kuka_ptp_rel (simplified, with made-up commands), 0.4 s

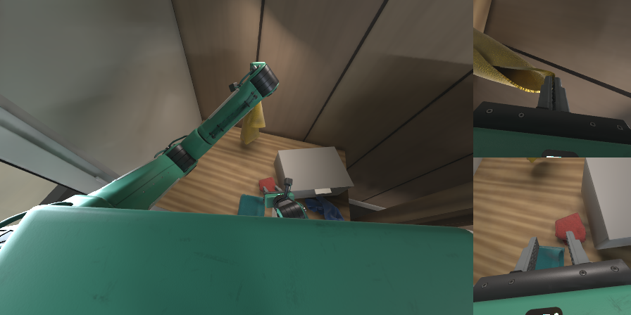R joints -27 10 -21 128 -11 -55 18, 388 -138 1017, 69 15 -71, 15 -99 -6, 45. L joints 50 -3 -46 87 -13 -87 141, 750 -35 1315, 85 10 -51, 51 7 86, 2. Torso joints 927. Base. Head 3 58. Camera 123 2 1703, 53 3 -85, 5 -100 0

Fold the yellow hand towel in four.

R: PTP_REL {A1 -0.02, A2 0.01, A3 0.00, A4 0.25, A5 0.02, A6 -0.21, A7 -0.05}
L: PTP_REL {A1 -4.34, A2 2.35, A3 -1.66, A4 1.74, A5 -0.55, A6 2.23, A7 2.52}
L: GRIP(0.0)
SET_torso({t1 -1.5})
